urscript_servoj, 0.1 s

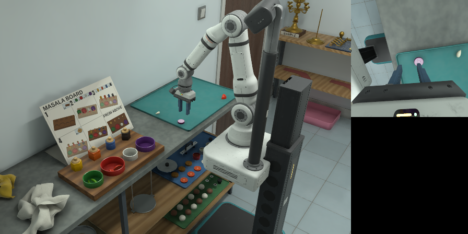R joints -4 8 137 1 35 -83, 396 28 101, 0 1 -100, 100 -7 0, 40. Torso joints 494. Base. Camera -558 1334 1043, 52 -68 -52, -79 -61 1
servoj([-0.0746, 0.1406, 2.3870, 0.0209, 0.6170, -1.4469])
rq_move(163)
set_torso([0.494])
set_base([0.000, 0.000, 0.0000])

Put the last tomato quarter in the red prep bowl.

servoj([0.1297, 0.1492, 2.3805, -0.0022, 0.6176, -1.6896])
